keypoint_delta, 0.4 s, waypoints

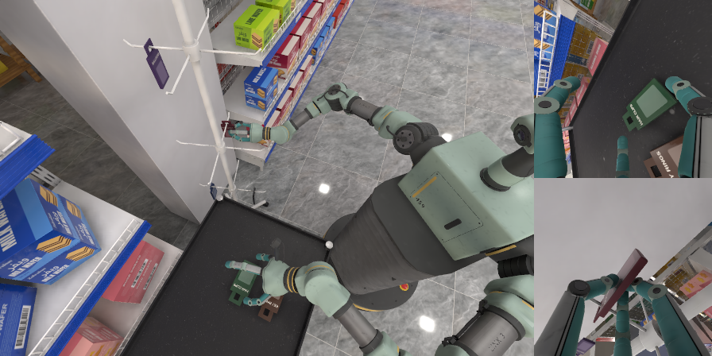R -173 857 745, -99 6 12, -10 19 -98, 6, tips 0 -15 147, 4 5 146, -10 5 145. L -67 747 109, -79 59 17, 50 45 74, 131, tips 0 73 147, 64 -37 147, -63 -37 147. Camera 1678, -1 87 50, 100 1 0

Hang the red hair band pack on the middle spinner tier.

R495504454503504510501496522t500515492i496487495m502494498 L500500500498497497503501504t500499500i500500500m500500500
